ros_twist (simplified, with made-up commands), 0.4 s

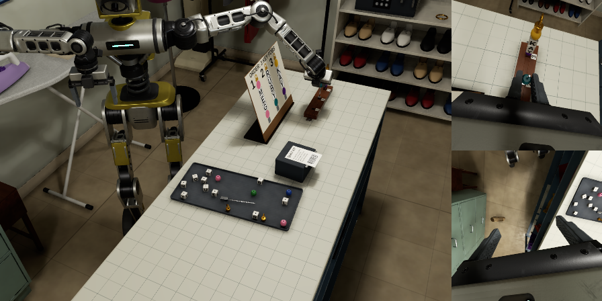R 357 -69 332, 0 0 -100, 0 100 0, 110. L -32 781 104, -56 31 -77, 49 87 0, 18. Base. Camera 1580 311 1113, -77 2 -64, 6 100 -4

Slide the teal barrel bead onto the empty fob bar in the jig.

right_twist: {linear: {x: 0.000, y: 0.000, z: 0.000}, angular: {x: 0.00, y: 0.00, z: 0.00}}
right_gripper: {position: 0.110}
left_twist: {linear: {x: -0.003, y: 0.000, z: -0.112}, angular: {x: 0.00, y: 0.00, z: 0.00}}
left_gripper: {position: 0.012}
cmd_vel: {linear: {x: 0.000, y: 0.000}, angular: {z: 0.000}}
